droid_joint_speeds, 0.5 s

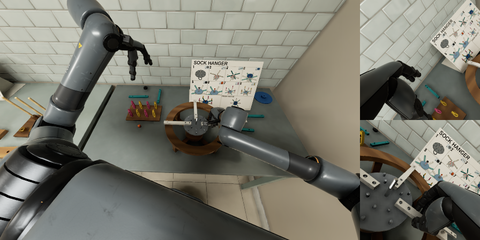R joints 46 47 -71 121 22 -70 70, 510 -9 922, 2 1 -100, 95 32 3, 11, tips 17 33 124, 25 61 124, 6 61 124, -14 43 57. L joints 16 58 12 132 58 -101 32, 499 339 1159, 1 0 -100, -100 1 -1, 96, tips 17 13 122, 29 -106 123, 6 -107 125, -13 -40 67. Torso joints 700. Base. Camera 118 25 1445, 55 20 -81, 35 -94 0

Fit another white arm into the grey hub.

[0.00, 0.00, 0.00, 0.00, 0.01, 0.00, -0.01, 0.82, -0.002, -0.030, 0.008, 0.000, 0.018, 0.004, 0.000, 0.016, 0.004, 0.000, 0.000, 0.000, 0.00, 0.00, 0.00, 0.00, 0.00, 0.00, 0.00, 0.00, 0.000, 0.000, 0.000, 0.000, 0.000, 0.000, 0.000, 0.000, 0.000, 0.000, 0.000, 0.000, 0.000, 0.000, 0.000, 0.000]
